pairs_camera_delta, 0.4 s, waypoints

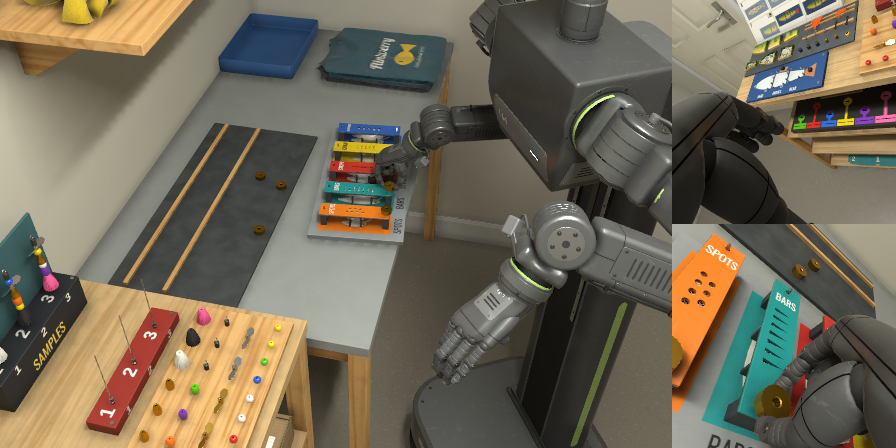R 122 -91 1702, 2 75 66, -93 -23 29, 11, tips 13 22 104, 13 56 105, 6 37 53, -8 35 48, -18 35 43. L 175 165 961, 2 74 67, 90 -31 31, 81, tips 13 10 103, 18 -89 104, 3 -90 105, -11 -90 102, -24 -88 86. Base. Camera 1963, -2 -74 -67

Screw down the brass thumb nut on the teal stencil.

R: position x=+0 y=+0 z=-1 rotation rx=-0.3 ry=-25.7 rz=-22.9 grip=+6 thumb thumb_x=+0 thumb_y=-4 thumb_z=+0 index index_x=+0 index_y=+5 index_z=+0 middle middle_x=+0 middle_y=+0 middle_z=+0 ring ring_x=+1 ring_y=-1 ring_z=+1 little little_x=+0 little_y=+0 little_z=+0 | L: position x=+0 y=-1 z=+0 rotation rx=-0.1 ry=+0.0 rz=+0.0 | base forward=+0 left=+0 turn_left=+0.0
